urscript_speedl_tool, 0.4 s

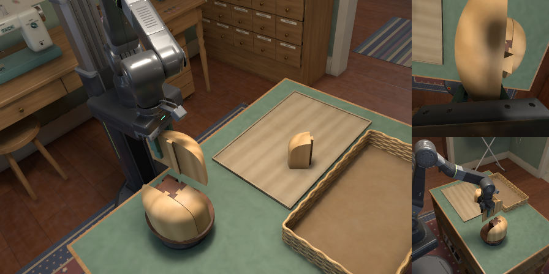R -186 587 617, 0 100 0, -54 0 -84, 43. Base. Camera 840, -9 67 73, 99 14 0

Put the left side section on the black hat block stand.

speedl(in_tool([-0.008, 0.007, 0.023, -0.01, 0.02, 0.06]), a=5)
rq_move(179)
set_base([0.000, 0.000, 0.000])
